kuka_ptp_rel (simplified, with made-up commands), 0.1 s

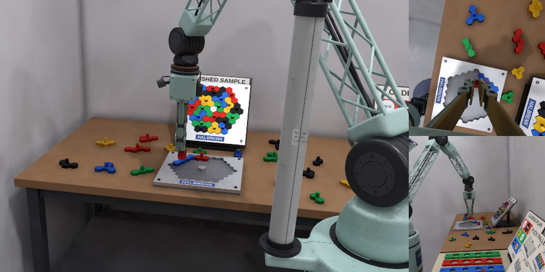R joints -46 33 111 2 35 -50, 513 515 95, -1 2 -100, 100 8 0, 11. Torso joints 93. Base. Camera -827 306 609, 94 9 -34, 12 -99 5

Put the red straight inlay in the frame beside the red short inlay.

PTP_REL {A1 1.97, A2 -0.56, A3 1.21, A4 0.02, A5 -0.59, A6 -5.56}
GRIP(0.0)
